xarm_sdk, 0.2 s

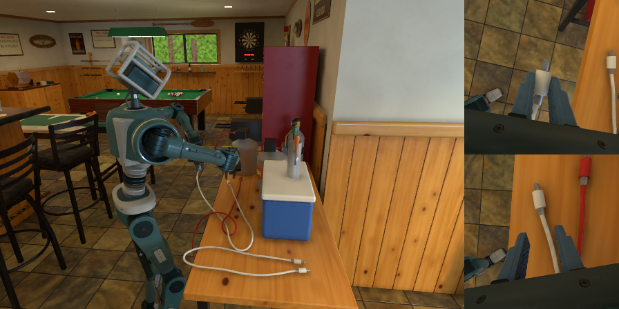R 529 74 877, 15 42 -90, 94 -34 0, 33. L 380 166 934, 25 35 -90, 82 -58 0, 18. Base. Camera -208 -1269 1605, 46 81 -36, 87 -49 -1
right.set_servo_cartesian([529.3, 73.6, 877.3, 180.0, -26.4, 70.3])
right.set_gripper_position(255)
left.set_servo_cartesian([380.1, 166.1, 933.8, 180.0, -25.4, 54.7])
left.set_gripper_position(135)
base.move(0.0, 0.0, 0.0)

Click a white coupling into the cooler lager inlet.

right.set_servo_cartesian([526.8, 74.3, 874.5, 180.1, -26.8, 71.4])
left.set_servo_cartesian([379.8, 165.9, 933.2, 179.9, -25.4, 54.7])
left.set_gripper_position(3)
